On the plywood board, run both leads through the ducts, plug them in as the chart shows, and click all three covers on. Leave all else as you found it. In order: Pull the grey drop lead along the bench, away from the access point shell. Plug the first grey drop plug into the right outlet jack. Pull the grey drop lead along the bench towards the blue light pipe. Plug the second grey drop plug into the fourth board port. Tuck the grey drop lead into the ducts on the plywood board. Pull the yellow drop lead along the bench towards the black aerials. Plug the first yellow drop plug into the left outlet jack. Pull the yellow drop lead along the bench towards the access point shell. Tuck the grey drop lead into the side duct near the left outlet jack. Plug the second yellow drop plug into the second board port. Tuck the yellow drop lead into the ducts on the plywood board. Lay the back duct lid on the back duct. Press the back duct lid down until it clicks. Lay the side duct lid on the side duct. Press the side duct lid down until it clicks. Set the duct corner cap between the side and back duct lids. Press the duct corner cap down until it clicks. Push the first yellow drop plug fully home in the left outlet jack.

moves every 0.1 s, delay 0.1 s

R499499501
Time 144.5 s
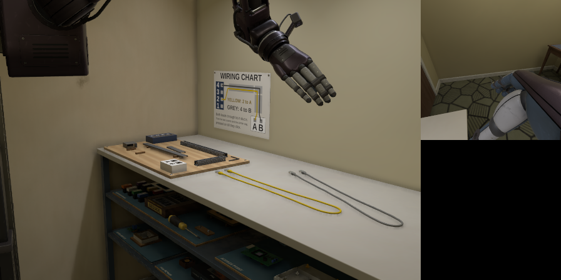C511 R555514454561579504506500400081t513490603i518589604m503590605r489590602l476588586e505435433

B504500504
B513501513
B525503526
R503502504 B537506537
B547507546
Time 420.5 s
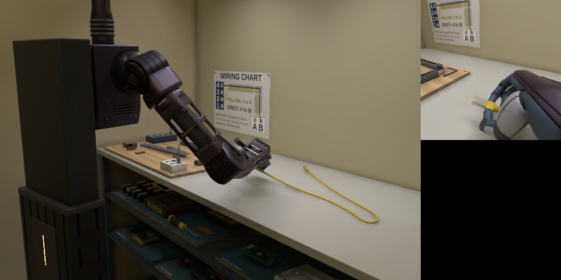C511 R537595618464575556566479572003t514527590i516547592m506538553r492536547l482535543e511566516

R476489507498494482500
R476489507498493482500
R477489506497493481500
R477490506497493481500
R476491506498493482500
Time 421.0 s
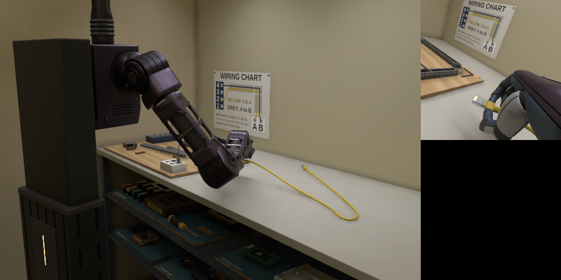C511 R525590621486586549547463580003t514527591i515547592m506538553r492536547l482535542e507569516

R475491504498492482500
R474492503499491482500
R474494502500490482500
R473495501500490483500
R473496501501489484500
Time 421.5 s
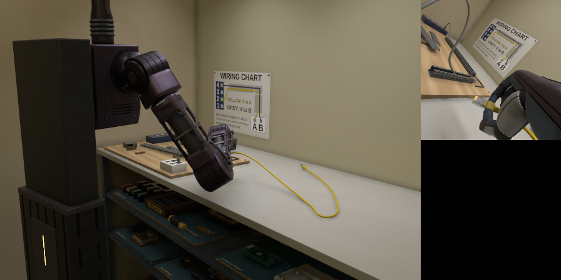C511 R513586623508588547520453586003t514527591i515547592m506538553r492536547l482535542e504571517

R474496500501489484500
R474497500501489484500
R473497500501488484500
R473497499501488484500
R473497499501488484500
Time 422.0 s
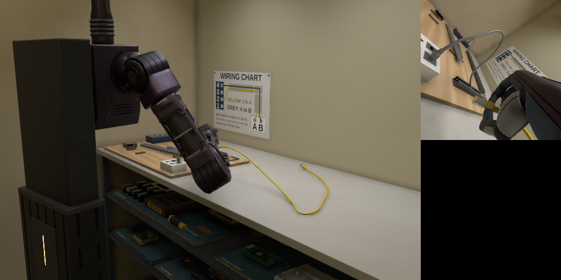C511 R500584623523582552487450586003t514527591i515547592m506538553r492536547l482535542e502572516

R473497499501489484500
R474497500501489484500
R473497500501488484500
R474497500501488484500
R474497500501489484500
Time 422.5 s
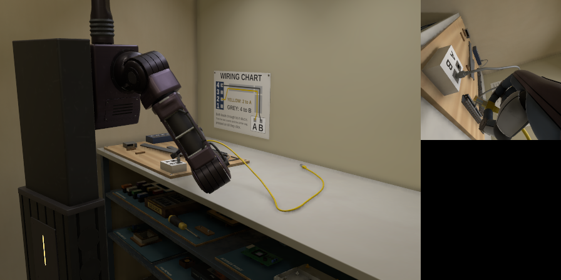C511 R486582622535573559456457579003t514527591i515547592m506538553r492536547l482535542e502572516

R474498501501490484500
R475499503500492483500
R476499505500494481500
R477500508500497480500
R479502511500500481500
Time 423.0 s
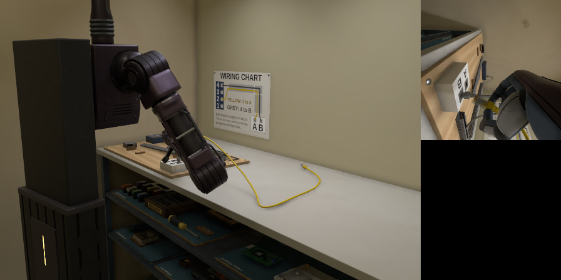C511 R474581624547558566433475570003t514527591i515547592m506538553r492536547l482535542e500574521

R482503513500502481500
R484503514500504481500
R484504515500505481500
R484504515500506481500
R485504515500506481500
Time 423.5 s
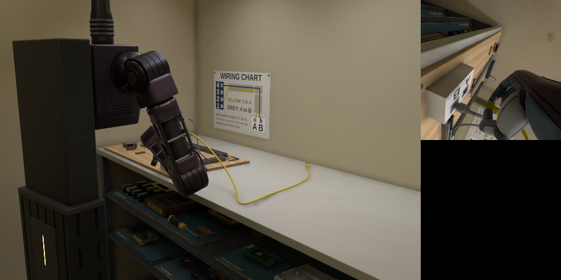C511 R466582631568538562433498574003t514527591i515547592m506538553r492536547l482535542e487580531

R487505515500505481500
R495506517500504485500
R503508518500503489500
R510507517
R512506513499501498500
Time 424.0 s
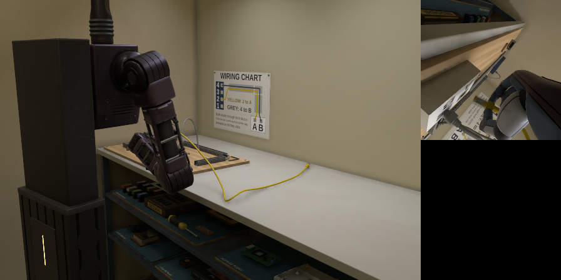C511 R464584639581518556441515579003t514527591i515547592m506538553r492536547l482535542e477581540

R508503507
hold
hold
hold
hold
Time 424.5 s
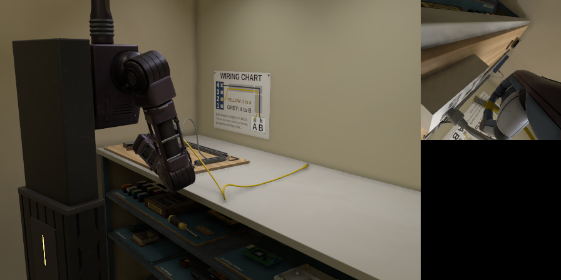C511 R467586642581517556442516580003t514527591i515547592m506538553r492536547l482535542e478581543

hold
hold
hold
hold
hold
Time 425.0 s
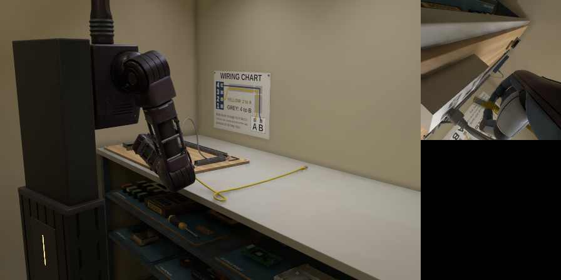C511 R467586642581517556442516580003t514527591i515547592m506538553r492536547l482535542e478581543

hold
hold
hold
hold
hold
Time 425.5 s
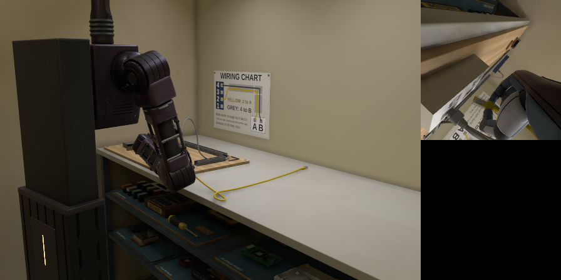C511 R467586642581517556442516580003t514527591i515547592m506538553r492536547l482535542e478581543

hold
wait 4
R499502501503500496500
R499504502505499493500
R499505502506499491500e502500499
R500504501505499492500
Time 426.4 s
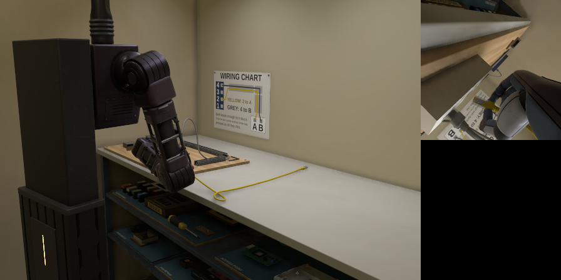C511 R466586642582510557442516580003t514527591i515547592m506538553r492536547l482535542e477581542

R500502501503499495500
R500501500501500498500
hold
hold
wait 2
R500500501
